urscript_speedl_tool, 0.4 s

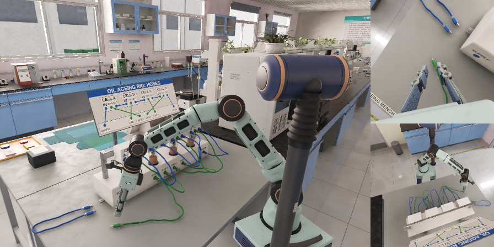R -250 632 747, -31 95 -5, -14 0 99, 30. Base. Camera 727, 1 34 94, 100 -2 0

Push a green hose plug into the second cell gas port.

speedl(in_tool([-0.020, 0.009, 0.067, 0.04, -0.02, -0.14]), a=5)
rq_move(200)
set_base([0.000, 0.000, 0.000])
